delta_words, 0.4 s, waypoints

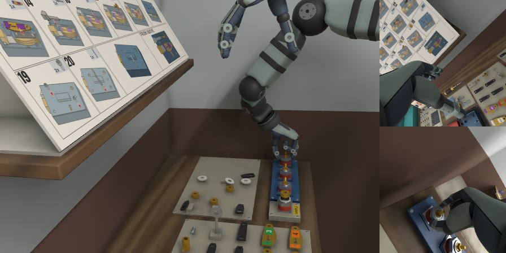R 256 476 998, 0 100 0, 100 0 2, 17, tips 12 20 104, 13 60 105, 5 37 53, -9 36 47. L 98 87 559, 0 100 0, 100 0 -9, 81, tips 13 10 103, 18 -89 104, 3 -89 105, -11 -90 102. Base. Camera 1320, -2 34 94, 100 6 0

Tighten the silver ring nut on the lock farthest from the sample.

R up 1 near 1 ccw 51 open 7t499495500i500505500m500500500r500500500 L near 1 B500500500
